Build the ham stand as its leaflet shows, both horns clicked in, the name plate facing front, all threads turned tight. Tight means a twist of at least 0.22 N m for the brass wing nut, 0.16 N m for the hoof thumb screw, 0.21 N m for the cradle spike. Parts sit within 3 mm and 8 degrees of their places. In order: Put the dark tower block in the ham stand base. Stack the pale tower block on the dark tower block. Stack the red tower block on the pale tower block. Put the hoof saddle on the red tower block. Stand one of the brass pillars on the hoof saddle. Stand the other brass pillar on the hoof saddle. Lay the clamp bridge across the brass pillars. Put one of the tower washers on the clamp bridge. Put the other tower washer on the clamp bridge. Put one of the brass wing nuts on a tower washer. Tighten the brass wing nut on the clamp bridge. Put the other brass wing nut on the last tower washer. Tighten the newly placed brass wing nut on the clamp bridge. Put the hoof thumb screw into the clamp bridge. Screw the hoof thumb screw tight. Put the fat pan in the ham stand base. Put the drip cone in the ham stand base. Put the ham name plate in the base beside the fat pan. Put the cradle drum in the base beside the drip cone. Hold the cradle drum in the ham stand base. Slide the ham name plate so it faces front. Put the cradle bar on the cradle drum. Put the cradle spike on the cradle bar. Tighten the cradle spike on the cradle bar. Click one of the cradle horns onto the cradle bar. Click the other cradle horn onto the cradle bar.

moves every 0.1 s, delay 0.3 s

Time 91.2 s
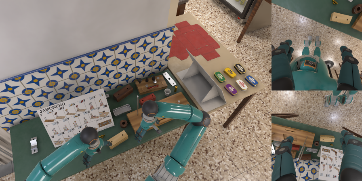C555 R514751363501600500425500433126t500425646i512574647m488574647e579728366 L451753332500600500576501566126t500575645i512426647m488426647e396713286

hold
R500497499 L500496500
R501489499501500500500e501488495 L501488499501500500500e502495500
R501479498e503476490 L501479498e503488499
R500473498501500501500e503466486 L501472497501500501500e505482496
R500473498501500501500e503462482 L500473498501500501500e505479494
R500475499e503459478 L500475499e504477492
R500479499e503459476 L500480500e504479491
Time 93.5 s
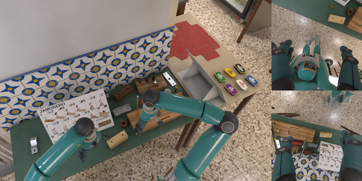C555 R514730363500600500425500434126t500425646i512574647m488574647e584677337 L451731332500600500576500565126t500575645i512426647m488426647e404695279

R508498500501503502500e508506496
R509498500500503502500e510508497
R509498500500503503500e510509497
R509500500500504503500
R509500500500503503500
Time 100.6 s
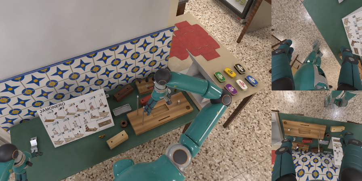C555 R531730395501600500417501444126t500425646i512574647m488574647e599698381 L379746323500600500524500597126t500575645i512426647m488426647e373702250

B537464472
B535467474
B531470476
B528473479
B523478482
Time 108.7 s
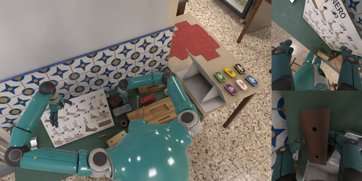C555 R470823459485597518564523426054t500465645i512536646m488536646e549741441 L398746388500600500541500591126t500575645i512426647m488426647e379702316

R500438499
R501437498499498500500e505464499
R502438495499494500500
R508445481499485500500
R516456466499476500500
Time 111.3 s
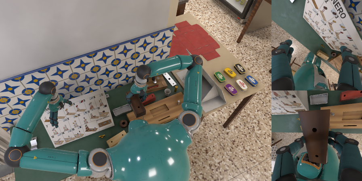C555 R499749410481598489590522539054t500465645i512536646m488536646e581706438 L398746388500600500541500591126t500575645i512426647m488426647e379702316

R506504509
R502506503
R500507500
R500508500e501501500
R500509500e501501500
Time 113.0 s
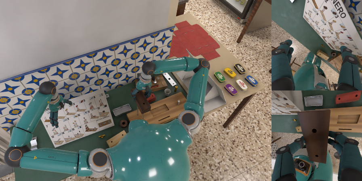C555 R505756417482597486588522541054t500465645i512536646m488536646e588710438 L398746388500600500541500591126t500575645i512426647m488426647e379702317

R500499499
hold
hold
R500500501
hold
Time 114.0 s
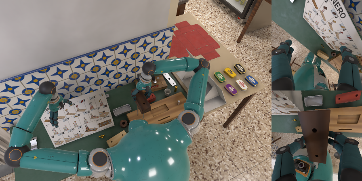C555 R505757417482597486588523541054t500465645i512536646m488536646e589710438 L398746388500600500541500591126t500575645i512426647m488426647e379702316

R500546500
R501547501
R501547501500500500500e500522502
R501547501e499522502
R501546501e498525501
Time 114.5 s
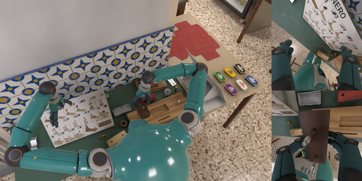C555 R505778417482597486588523541054t500465645i512536646m488536646e589720439 L398746388500600500541500591126t500575645i512426647m488426647e379702316

R501546501e498526500
R501545501e498525499
R501541501e498523498
R501531502
R501521501t500520495i500484497m500484497
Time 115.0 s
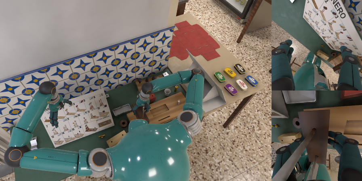C555 R505804417482597485588523541054t500465645i512536646m488535646e588734440 L398746388500600500541500591126t500575645i512426647m488426647e379702316

R501511501t500507499i500494499m500494499
Rt500499500i500501500m500501500
Rt500499500i500503500m500503500
Rt500498500i500504500m500504500
Rt500498500i500505500m500505500
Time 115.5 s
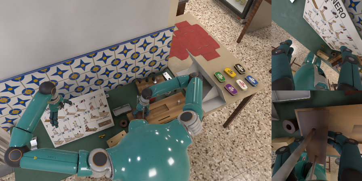C555 R505815417481597486588523541055t500463645i512535646m488535646e587742439 L398746388500600500541500591126t500575645i512426647m488426647e379702316

Rt500495500
R500499500
Rt500497500
Rt500499500
Ri500501501m500501501
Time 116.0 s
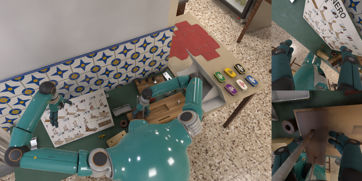C555 R505816417481597486588523541065t500458645i512541646m488540646e588742439 L398746388500600500541500591126t500575645i512426647m488426647e379702317

R500498500
hold
R500498500
hold
hold
hold
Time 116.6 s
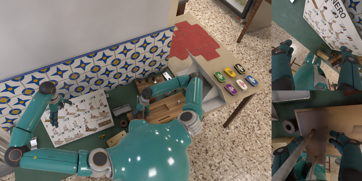C555 R505815417481597486588523541068t500457645i512542647m488542647e588742439 L398746388500600500541500591126t500575645i512426647m488426647e379702316

R501489500 L511505499499497500500t500492500i500509500m500509500
R503476502500501499500 L523511497499494501500t500488500i500512500m500512500
R514466509501504499500 L536518496498489501500t500489500i500511500m500511500
R527461514501507498500 L547523496497485501500t500491499i500511499m500511499
R536459520501511498500 L554526495495481501500t500493500i500511500m500511500
R540460522501513497500 L556526494495478500500t500494500i500511500m500511500e505500533
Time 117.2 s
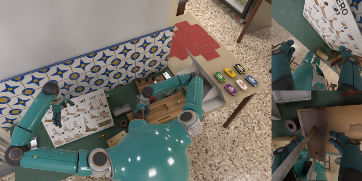C555 R505810418482597486589522540068t500457645i512542647m488542647e588739439 L403748387499600499537501593117t500568646i512434647m488434647e379702318

R541460522502515496500 L556526494495475499500t500494500i500512500m500512500e508500537
R541460522502517495500 L555527494494474499500t500493500i500512500m500512500e510503541
R541460523501518495500 L555528494494474499500t500492500i500505500m500505500e513506544
R541460523501518495500 L555528494494475498500t500492500i500505500m500505500e515507542
R542460523501519494500 L554532494495476497500t500491500i500503500m500503500
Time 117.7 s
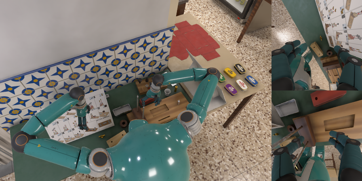C555 R524789429484598493596517522068t500457645i512542647m488542647e607722431 L430762384500600491501509600090t500557646i512450647m488450647e381703333

R541461523500518494500 L548537494495478497500t500502500i500501500m500501500
R540461523500517495500 L536546496496481498500t500496500i500507500m500507500
R540460523500516495500 L525553497497484498500t500499500i500501500m500501500
R538462522500514496500 L514556498499490498500t500495500
R535466520500512496500 L505554499t500496500
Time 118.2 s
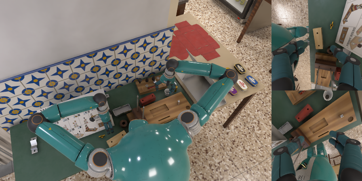C555 R546767442493600499599507488068t500457645i512542647m488542647e621709417 L459779381508598481459521589071t500546646i512458647m488458647e389708357

R528474515499509497500 L500542500t500492499i500506499m500506499e503524506
R519483510499505498500 L499528501t500498500i500499500m500499500
R510491506500502499500 L500514501i500499500m500499500
R503497502 L500505500
hold
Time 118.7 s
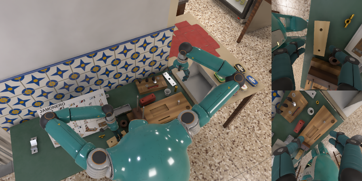C555 R565749453499600500593501464068t500457645i512542647m488542647e625705410 L466806380513597480446524581065t500542646i512460647m488460647e392725365

hold
hold
L500507499
L500515498500501500500
L501521498
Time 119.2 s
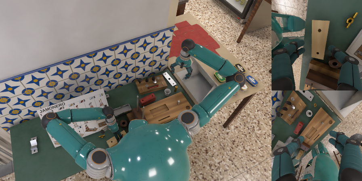C555 R568746454500600500593500463068t500457645i512542647m488542647e625705409 L466810380513597480446524581065t500542646i512460647m488460647e393728366

L501523499
L500521500
L500516500
L500509500
hold
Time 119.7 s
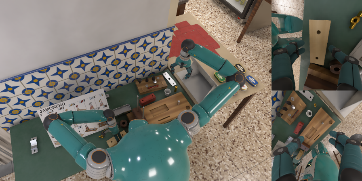C555 R568746454500600500593500463068t500457645i512542647m488542647e625705409 L467818379513597480447524581065t500542646i512459647m488459647e393733367

hold
Lt500496500i500504500m500504500
Lt500488500i500512500m500512500
Li500512500m500512500
Lt500496500i500503500m500503500
Lt500495498i500503499m500503499
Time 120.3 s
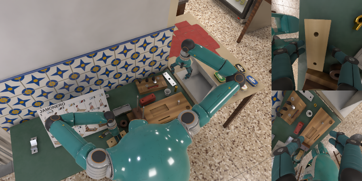C555 R568746454500600500593500463068t500457645i512542647m488542647e625705409 L467822379513597480447524581064t500541646i512460647m488460647e394736367

Lt500485496i500510498m500510498
Lt500475492i500518496m500518496
Lt500476492i500518495m500518495
Lt500473491i500521494m500521494
hold
Li500521495
hold
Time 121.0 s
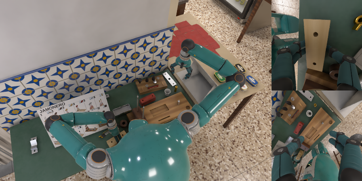C555 R568746454500600500593500463068t500457645i512542647m488542647e625705409 L467822379513597480447524581045t500531645i512469646m488469646e394736367

hold
L501488500
L503475502500502500500
L510462509500511500500
L516455513500521500500e519470520
L520451516500528500500
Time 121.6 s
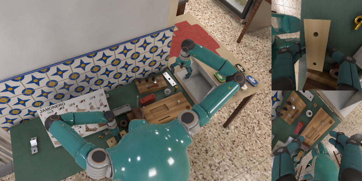C555 R568746454500600500593500463068t500457645i512542647m488542647e625705409 L467819379513597480447524581045t500531645i512469646m488469646e394735367

L521451517501532500500
L521453516501535500500
L519457514501534500500
L519459514501534500500
L518460514501534500500
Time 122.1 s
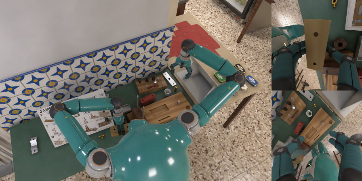C555 R568746454500600500593500463068t500457645i512542647m488542647e625705409 L476792388502597478495522597045t500531645i512469646m488469646e406718378

L518459514500534500500
L518458514500535500500
L519457515501534499500
L520455515501534499500
L519455515501531499500e527477502
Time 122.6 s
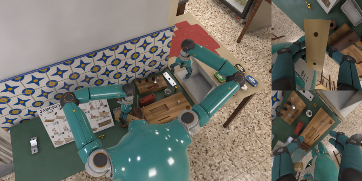C555 R568746454500600500593500463068t500457645i512542647m488542647e625705409 L486770395488598482554522581045t500531645i512469646m488469646e420707385

L519457515500527499500e526469497
L516468513500518500500e522472496
L511482509500509500500e516482497
L506492505501504500500e508490498
hold
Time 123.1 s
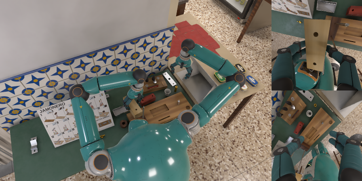C555 R568746454500600500593500463068t500457645i512542647m488542647e625704409 L495749403483598490587520546045t500531645i512469646m488469646e432696386

hold
L500499500
hold
hold
L505500506
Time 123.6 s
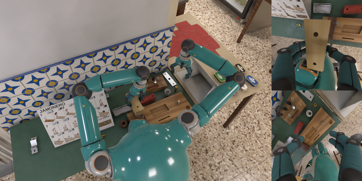C555 R568746454500600500593500463068t500457645i512542647m488542647e625705409 L497747405482598491589520541045t500531645i512469646m488469646e436692385

L511501513499501501500
L517502519499501502500e526500505
L519502521499501502500e532494502
L516504518500501502500e526495501
L510506511e516501502
L504508505e506504503
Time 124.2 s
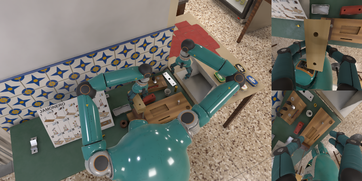C555 R568746454500600500593500463068t500457645i512542647m488542647e625705409 L501747410481598491589522540045t500531645i512469646m488469646e443692387

L501506502
L500509500
L500508500
L500509500
L500509500
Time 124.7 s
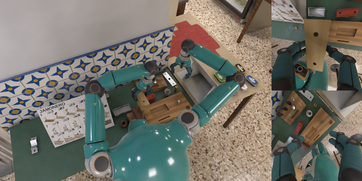C555 R568747454500600500593500463068t500457645i512542647m488542647e625705409 L506751415479597491589523539045t500531645i512469646m488469646e450692388

L500505500
hold
hold
hold
hold
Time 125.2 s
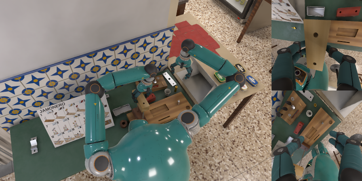C555 R568746454500600500593500463068t500457645i512542647m488542647e625705409 L506755415479597491589523539045t500531645i512469646m488469646e450694389

L499501501
hold
L499501500
hold
L500501499
L501500500
L501500501
hold
L500499501
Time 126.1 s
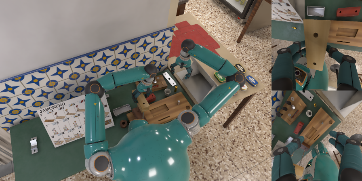C555 R568746454500600500593500463068t500457645i512542647m488542647e625705409 L506755415479597491589523540045t500531645i512469646m488469646e450694389

hold
L499500500
hold
hold
L500499500
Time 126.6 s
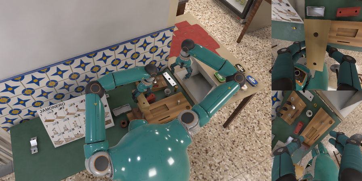C555 R568746454500600500593500463068t500457645i512542647m488542647e625705409 L506755415479597491589523539045t500531645i512469646m488469646e450694389

hold
L500501500
L500510500
L500521500
L500533500
L500541500
L500545500
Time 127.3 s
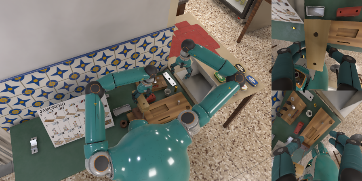C555 R568746454500600500593500463068t500457645i512542647m488542647e625705409 L506759415479597491589523539045t500531645i512469646m488469646e450696390

L500545500
L500546500
L500545500
L500543500
L500537500
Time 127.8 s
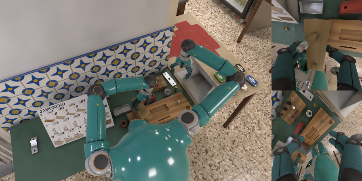C555 R568746454500600500593500463068t500457645i512542647m488542647e625705409 L506781415479597490589523539045t500531645i512469646m488469646e450706393

L500529500
L500520500t500480495i500516496m500516497
L500509500t500493499i500506499m500505499
Lt500501500i500499500m500499500
Lt500502500i500498500m500498500
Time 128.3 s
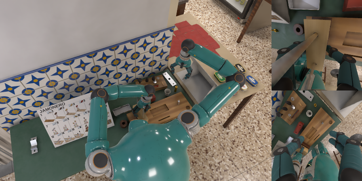C555 R568746454500600500593500463068t500457645i512542647m488542647e625705409 L506800415479597490589523539045t500531645i512469646m488469646e452718396

Lt500503500i500497500m500497500
Lt500504500i500496500m500496500
Lt500506500i500495500m500495500
Lt500504500i500496500m500497500
Li500498500
hold
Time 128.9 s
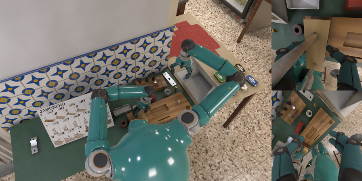C555 R568746454500600500593500463068t500457645i512542647m488542647e625705409 L506802415479597491589523539054t500536645i512465647m488465646e452720396

hold
L500499500
L500498500
L500498500
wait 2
R493508501500502499500t500505501i500496500m500496500 L500488500
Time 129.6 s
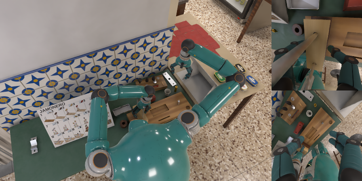C555 R568746454500600500593500463068t500457645i512542647m488542647e625705409 L506801415479597491589523539059t500539645i512462646m488463646e452720396

R486518502499505498500i500495500m500495500 L500475500
R477528503499508498500t500501501i500500499m500500499e488506518 L500461500
R471535504498511497500t500507499i500495499m500495499e483507523 L499452500
R466540504498514496500t500501500i500499500m500499500 L493444497500497500500
R463543504497516495500t500508499i500494500m500494500 L484444492500494499500
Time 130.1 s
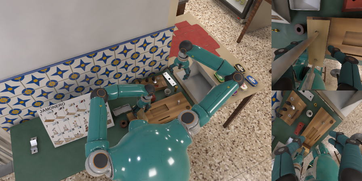C555 R565750454501600499591499460063t500460646i512540647m488539647e624706412 L506796415479597491589523540059t500539645i512462646m488463646e451716395

R463544504497517495500t500499500i500500501m500500501 L471453485500491498500e464468485
R463544504496518496500 L459464479501489498500
R463544505496518496500m500502500 L451477475501487498500
R463544505496518496500i500501500 L448486472501486497500
R464544504496517497500 L449491473501485497500
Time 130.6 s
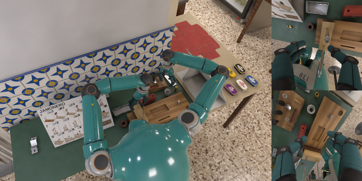C555 R547771456508599494577489438053t500465645i512535647m488535647e610713427 L499769412481598490586521547059t500539645i512462646m488463646e441700390

R466544504496515498500 L451491474501485498500
R471543504497513498500 L451491476501485498500e452493459
R476539504498510498500 L451491478502486498500e455494454
R485531502499506499500 L451491482502486498500
R492523501 L450490485502485498500
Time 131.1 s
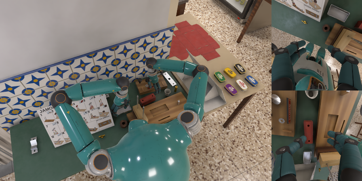C555 R528795458511598482553479418058t500462645i512537647m488537647e590727439 L473760397489599490572515568059t500539645i512462646m488463646e411693373

R498512500 L449491490502485499500
L447491495502486499500
R500500500 L444491498502486499500
L442491500502485499500e484505455
L441490501503486500500
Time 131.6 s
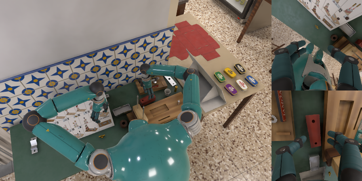C555 R520810458511597479544476414058t500462645i512537647m488537647e581736442 L447755388496600493552508585059t500539645i512462646m488463646e390693347

L441489502503487500500
L442491501502488500500
L448491501502490500500
L460493501502493501500
L473495501501495501500
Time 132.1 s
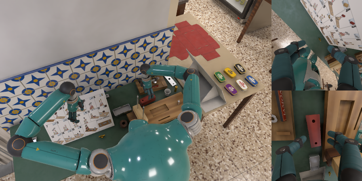C555 R520810458511597479544476414058t500462645i512537647m488537647e581735442 L416750388500600497528503596059t500539645i512462646m488463646e382697323

L487497500
L496499500
hold
hold
R500508500500499500500
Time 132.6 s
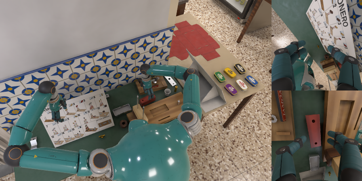C555 R520810458511597479544476414058t500462645i512537647m488537647e581735442 L397746388500600500516500599059t500539645i512462646m488463646e380699316

R499516500500498500500
R499524500500497500500
R500525500500497500500
R500522500
R500517500
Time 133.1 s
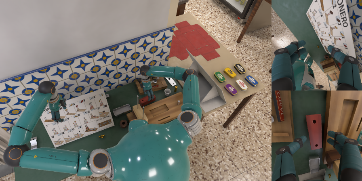C555 R520815458512597479546476414058t500462645i512537647m488537647e580737442 L397746388500600500516500599059t500539645i512462646m488463646e380699316

R499509500
R500503500
hold
Rt500504500i500496500m500496500
Rt500512500i500488500m500488500
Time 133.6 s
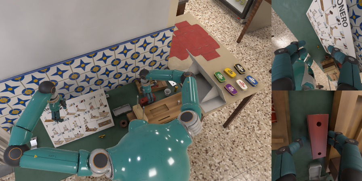C555 R520824458512597479548476415058t500462645i512537647m488537647e578743441 L397746388500600500516500599059t500539645i512462646m488463646e380699316

Rt500512500i500488500m500488500
Rt500507500i500492500m500492500
Rt500504499i500496499m500497499
Rt500514495i500489496m500490497
Rt500523491i500482494m500483495
Rt500524490i500482494m500482494
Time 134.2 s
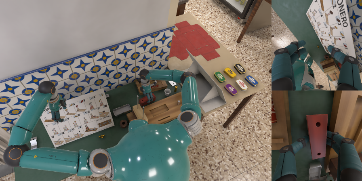C555 R520824458512597479548476415040t500471646i512529647m488529647e578743441 L397746388500600500516500599059t500539645i512462646m488463646e380699316

Rt500526490i500480494m500480494
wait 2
R500488500
R500475499
R499461497500498501500
R499451493500494500500
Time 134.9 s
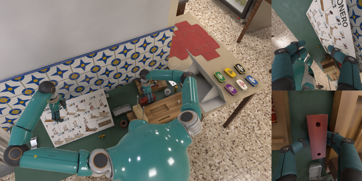C555 R520824458512597479548476415037t500473645i512527646m488527646e578743441 L397746388500600500516500599059t500539645i512462646m488463646e380699316

R499445487500485500500e506468501
R499445480501475500500
R498450473501469501500
R498453469500467501500
R499458468500467500500
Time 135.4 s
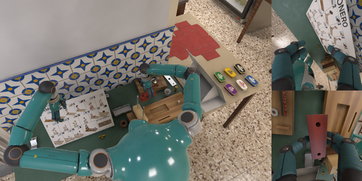C555 R520800454514597482561477424037t500473645i512527646m488527646e582728442 L397746388500600500516500599059t500539645i512462646m488463646e380699316

R498460468500467500500
R498462468500467501500
R499461468500467501500
R499459466499466501500e497470495
R498458465499467501500e496464492 Le501497499
